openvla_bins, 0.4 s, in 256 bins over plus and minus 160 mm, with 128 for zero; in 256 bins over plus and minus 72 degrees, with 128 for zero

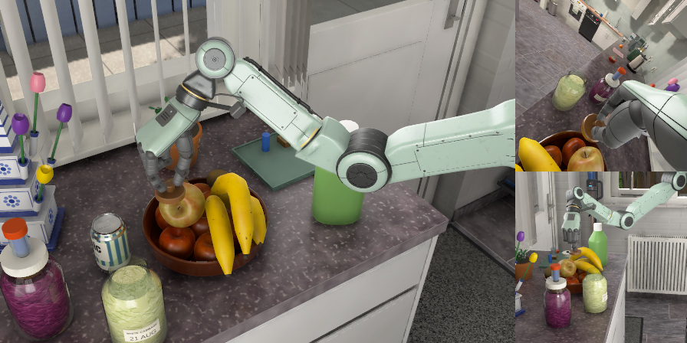R -174 19 1150, -2 78 63, -84 33 -43, 5, tips 21 39 148, 21 72 149, 9 54 76, -13 51 67. Base. Camera 993, 2 -78 -63

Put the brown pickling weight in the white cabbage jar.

106 172 70 128 132 132 0 128 128 128 128 128 128 128 128 128 128 128 128 128 128 128
